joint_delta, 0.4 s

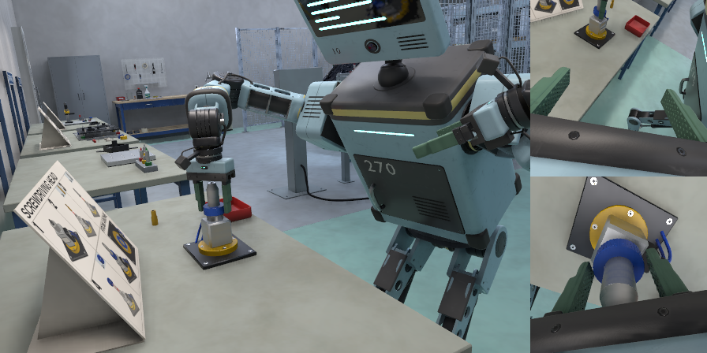R joints -32 135 60 104 -73 77 24, 510 -250 120, -1 0 -100, 47 -88 0, 64. L joints 53 56 21 137 -54 82 -11, 328 224 296, 15 -89 -42, -97 -21 9, 110. Torso joints 355. Base. Camera 1000 614 432, -59 -77 -24, -78 62 -7

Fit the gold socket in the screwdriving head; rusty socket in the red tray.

R537515446503523463990500 L498499501500499501499500 T501 B500500500
